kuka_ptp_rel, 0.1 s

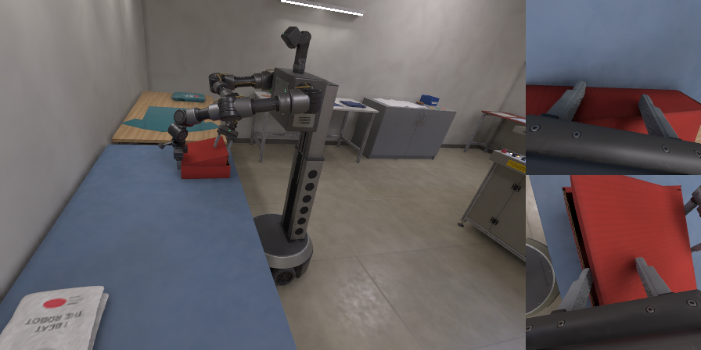R joints 83 11 -105 121 -64 -42 98, 439 4 121, 38 34 -86, 91 0 41, 65. L joints 81 -5 -122 31 -48 34 -39, 669 38 51, 0 -34 -94, 0 -94 34, 80. Torso joints 789. Base. Camera 622 1415 714, -27 -84 -46, -96 24 12

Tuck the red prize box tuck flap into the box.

R: PTP_REL {A1 -0.72, A2 0.54, A3 -0.06, A4 -0.05, A5 0.97, A6 -0.74, A7 -1.66}
R: GRIP(76.8)
L: PTP_REL {A1 0.04, A2 0.07, A3 0.13, A4 0.19, A5 -0.06, A6 -0.17, A7 0.00}
